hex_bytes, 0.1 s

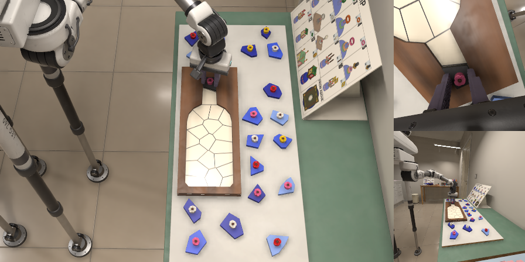R 33 1199 874, 0 100 1, -96 -1 28, 28. Base. Camera 1246, 0 86 50, 100 0 0

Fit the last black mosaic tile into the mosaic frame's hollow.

8008017C1800800800BE6800800800
